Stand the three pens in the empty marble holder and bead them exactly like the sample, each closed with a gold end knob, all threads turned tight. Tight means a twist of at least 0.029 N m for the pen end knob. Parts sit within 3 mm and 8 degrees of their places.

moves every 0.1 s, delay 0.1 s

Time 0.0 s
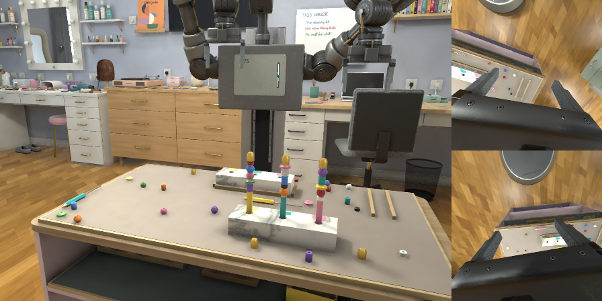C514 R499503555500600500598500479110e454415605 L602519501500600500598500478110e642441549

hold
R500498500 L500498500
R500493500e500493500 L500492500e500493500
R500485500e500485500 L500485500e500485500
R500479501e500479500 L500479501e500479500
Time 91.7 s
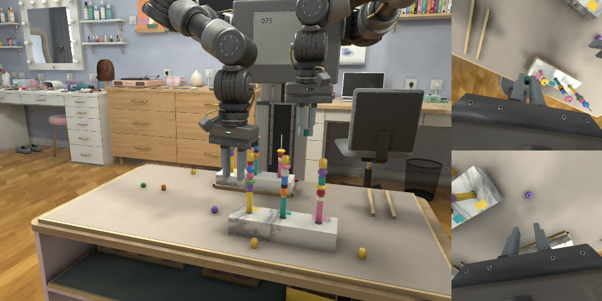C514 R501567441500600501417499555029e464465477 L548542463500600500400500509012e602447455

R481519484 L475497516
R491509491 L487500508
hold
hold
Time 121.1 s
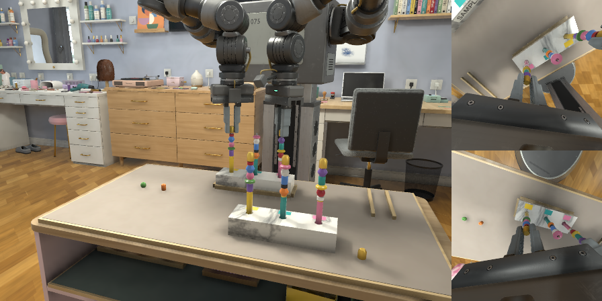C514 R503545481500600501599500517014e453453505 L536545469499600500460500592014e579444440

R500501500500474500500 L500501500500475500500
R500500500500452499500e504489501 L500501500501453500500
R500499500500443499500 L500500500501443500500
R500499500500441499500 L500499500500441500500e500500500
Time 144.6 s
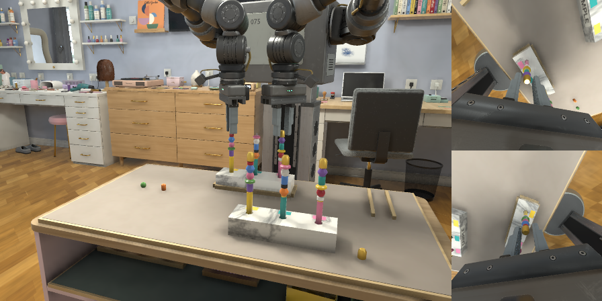C514 R503545481500600502468498595024e457443505 L536545469500600500416500446024e580446439

R500500500500442499500 L500500501500441500500
R500499500500443500500 L500499500500443501500e501500500
R500499500500442499500 L500500500500443501500
R500499500500446499486e508488502 L500500500500446500486
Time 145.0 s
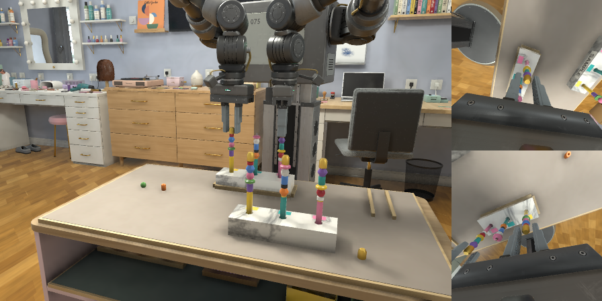C514 R503545481500600502407499537024e460439506 L536544469500600500485500401024e580447439

R499500500500466499500 L500500500501466500500
R500500501500492500500 L499499500500491500500
R500500501500522500500 L500500500500522500500
R500500500500545501500 L500500500500546500500
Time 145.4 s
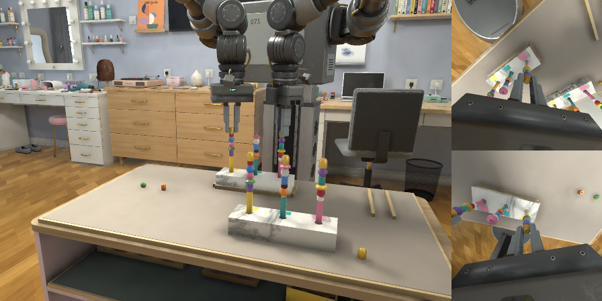C514 R503545481500600502401500489014e463436506 L536544469500600500534500406015e581447438

R500501500500556501500e493510499 L500500500500556500500e499497501
R500500500500559501500 L500500500500558500500
R500500500500558501500 L500500501500558500500
R500501500500558501500e494511499 L500500500500558500500e498497501
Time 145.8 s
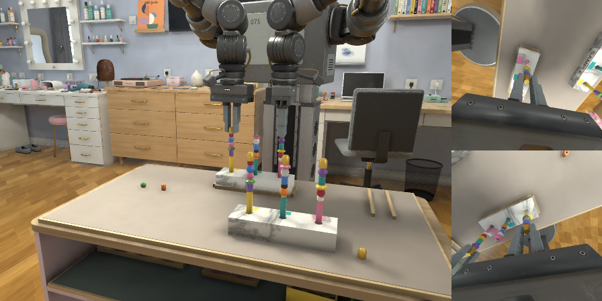C514 R503545481500600501420499559014e459440506 L536545469500600500461500408015e581447439

R499501500500558501500 L500500500500558500500
R499500501500558501500 L500500500500558500500
R500501500501558501500 L500500501499558500500e498497501
R500501500501557501500 L500500501499558500500
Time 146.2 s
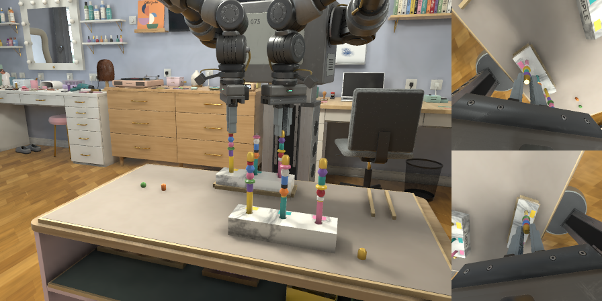C514 R503545481500600501493499600014e456445505 L536545469500600500405500469015e581446439

R500500501500558501500e497509499 L500500500500558500500
R500500501500558501500 L500500500500558500500
R500501500500557501500 L500500500500557500500e498496502
R500501500500554501500 L500500500500554500500
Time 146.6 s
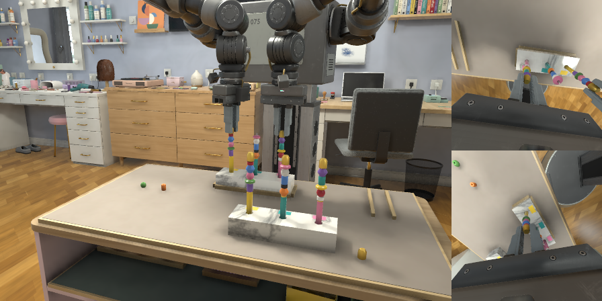C514 R503545481500600501570499571014e454449505 L536545469500600500414500552015e580445439

R500500500500534500500 L499500500500534500500
hold
R500500500500502500500 L500500500
hold
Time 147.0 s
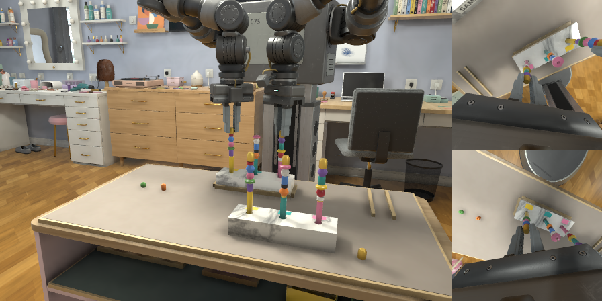C514 R503545481500600501596499527014e453453505 L536545469500600500451500587015e579444440

hold
R500500500500499500510 L500500500500500500510
R500500500500495500500 L500500500500496500500
R500500500500476500500e503493500 L500500500500476500500
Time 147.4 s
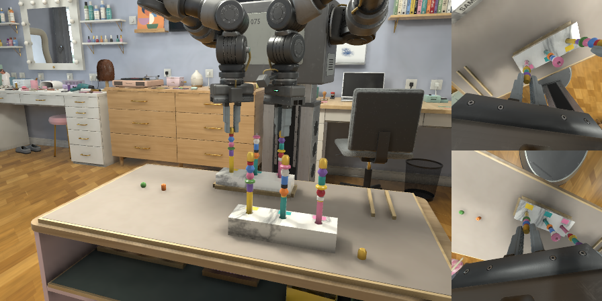C514 R503545481500600501596500527014e453453505 L536545469500600500451500587015e580444440

R500500500500455499500 L500500500500455500500
R501500500500444499500 L500500500500444500500e501501499
R501500501500443499500 L500499500500443500500
R500499500500442499500e506487501 L500499501500442500500
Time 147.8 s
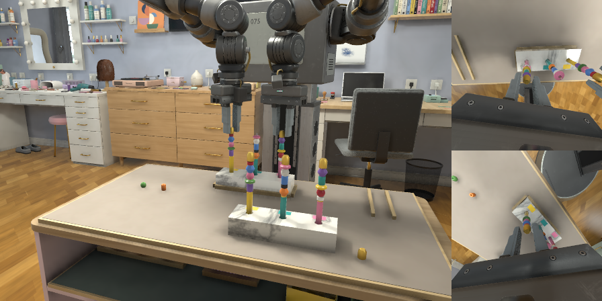C514 R503545481500600501568499574024e454449505 L536545469500600500412500548025e580445439

R500499500500443499500 L500500501500443500500
R500500500500443499500 L500500500500443500500e501501499
R500500500500442499500 L500500500500442500500
R500500500500442499500e508487501 L500500500500442500500
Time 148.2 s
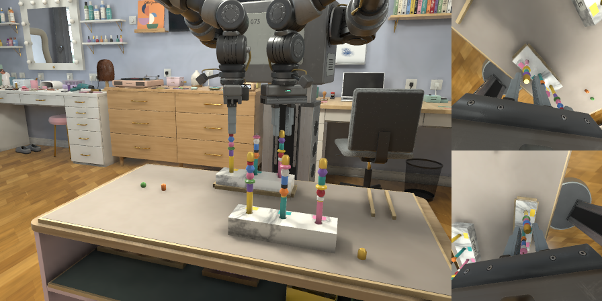C514 R503545481500600502489498599024e456445505 L536545469500600500406500466025e580446439

R500500500499442499500 L500500500500441500500
R500499500499442499500 L500500500500442501500e501500500
R500499500500442499500 L500500501500442501500
R499500501500442499500e510489501 L500499501500442500500
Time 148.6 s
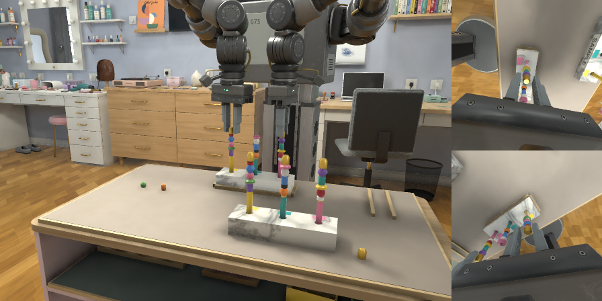C514 R503545480500600501418500557024e459440506 L536545469500600500464500407025e581447439

R500500500500446499486 L500499500501446500486
R500499500500466500500 L500500500500466500500
R500500500500492500500 L500500500500492500500
R500500501500521500500 L500500500500522500500
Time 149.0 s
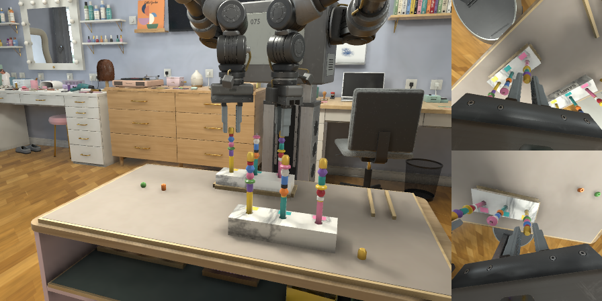C514 R503545480500600502401500488019e463436506 L536544469500600500535500406015e581448438

R500500501500544500500 L500500500500544500500e500496501
R500500500500555501500 L500500500500554500500
R500500500500556501500e493509499 L500500500500556500500
R500501500500556501500 L500500500500556500500
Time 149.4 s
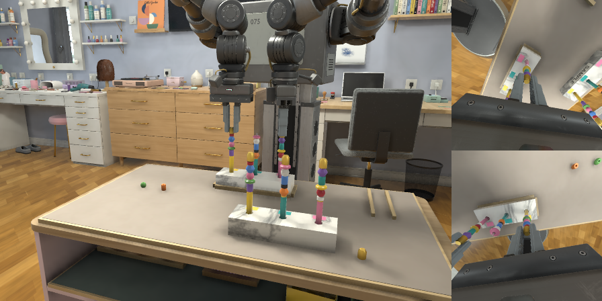C514 R503545481500600502408500539014e460439506 L536544469499600500484500401014e581447439

R500500500500555501500 L500500500499555500500
R500500500500556501500e495510499 L500500500499556500500e497496502
R499501500500557501500 L500500501500557500500
R500501501501556501500 L500500501500556500500
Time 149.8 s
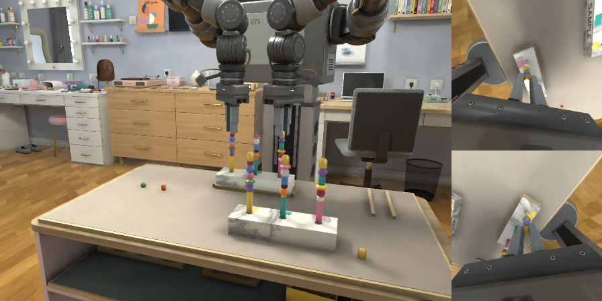C514 R503545481500600501467499594014e457443505 L536544469499600500416500446014e580446439

R500500501501556501500 L500500500500556500500
R500501500501556501500e497509499 L500500500500556500500e498496502
R500501500500555501500 L500500500500555500500
R501501500500556501500 L500500500499556500500
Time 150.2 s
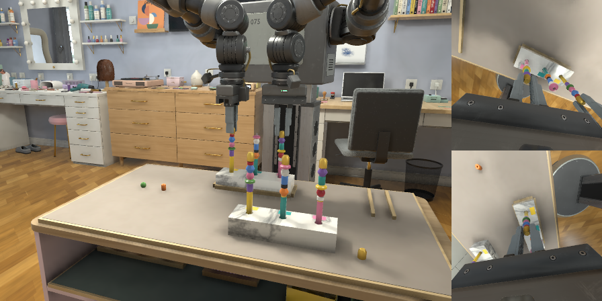C514 R503545481500600501547499588014e455448505 L536545469500600500403499525014e580445439

R500501500500553501500 L500500500499553500500
R500500500500538500500 L500500500500539500500e499497501
R500500500500522500500 L500500500500522500500
R500500500500510500500 L500500500500510500500
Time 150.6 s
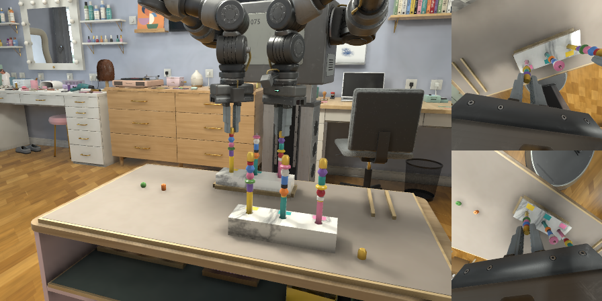C514 R503545481500600501594500535014e453452505 L536545469500600500444500583014e580444440

hold
hold
R500500500500487500500e503494500 L500500500500486500500
R500500500500475500500 L500500500500475500500
